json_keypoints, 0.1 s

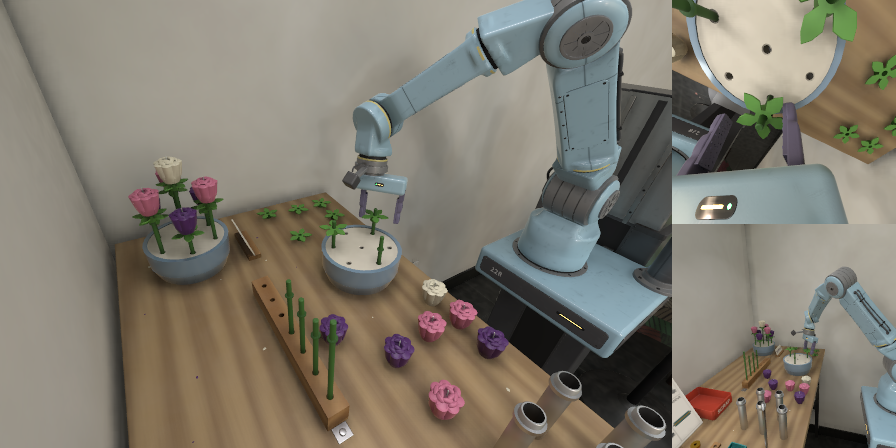R 486 -220 122, 17 15 -97, 66 -75 0, 63. Base. Camera 870 260 482, -45 -71 -54, -85 52 3
{"arm": {"points": [466.3, -238.2, 239.2, 458.4, -189.2, 122.3, 513.8, -251.6, 122.1]}, "base": [0.0, 0.0, 0.000]}

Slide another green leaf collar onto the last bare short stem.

{"arm": {"points": [470.2, -242.8, 255.7, 462.4, -193.8, 138.8, 517.7, -256.2, 138.7]}, "base": [0.0, 0.2, 0.000]}
